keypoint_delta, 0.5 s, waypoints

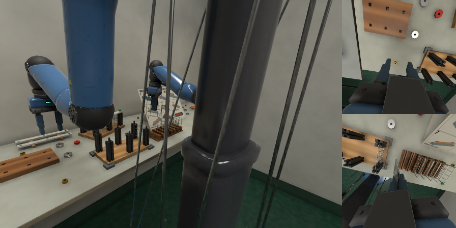R -79 235 853, -2 100 2, 25 -2 97, 6. L -437 257 544, 0 100 -1, 65 0 76, 45. Base. Camera 439, 2 30 95, 100 -7 0

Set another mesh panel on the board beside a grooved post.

R467500428510501506483500493 L500500500 B500500500
